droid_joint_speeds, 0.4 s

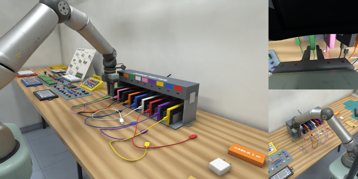R joints -17 40 4 85 -3 55 22, 597 198 52, 0 0 -100, 0 -100 0, 20. Torso joints 486. Base. Camera 89 -596 344, 63 73 -28, 76 -65 1

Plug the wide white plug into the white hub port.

[0.12, -0.17, -0.01, 0.15, 0.00, -0.03, -0.12, 1.00, 0.000, 0.000, 0.000, 0.000]
